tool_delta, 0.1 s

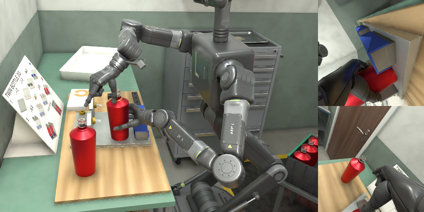R -188 536 1037, -15 98 -13, -74 -20 -64, 73, tips 14 -13 122, 15 106 124, 6 44 74, -10 40 66, -22 39 59. L -138 664 1115, -95 30 -8, 7 -3 -100, 70, tips 16 -3 125, 21 -89 128, 4 -85 126, -13 -87 122, -28 -98 105. Base. Camera 762, 2 46 89, 100 -5 0

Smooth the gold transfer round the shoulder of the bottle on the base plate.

R504495491500500500499t500500500i500500500m500500500r500500500l500500500 L500500500500500500485t498448491i500522500m500521494r500497500l499503502 B500500500
